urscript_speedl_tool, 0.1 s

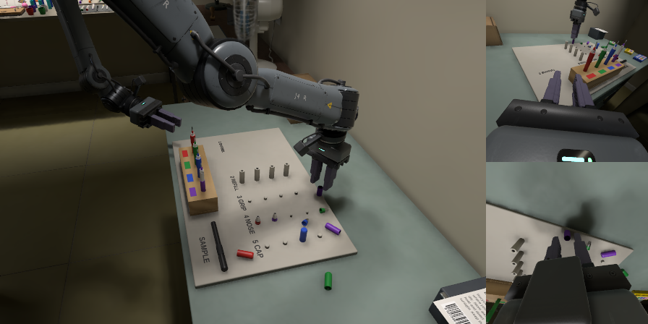R 201 570 683, -1 100 0, 69 0 -72, 29. L -203 533 898, 90 21 -39, -40 0 -92, 26. Base. Camera 1409, 0 60 80, 100 0 0

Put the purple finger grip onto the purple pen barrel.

speedl(in_tool([0.001, -0.002, 0.008, 0.00, 0.00, 0.00]), a=5) # right
rq_move(178) # right
speedl(in_tool([0.000, 0.000, 0.000, 0.00, 0.00, 0.00]), a=5) # left
rq_move(185) # left
set_base([0.000, 0.000, 0.00])
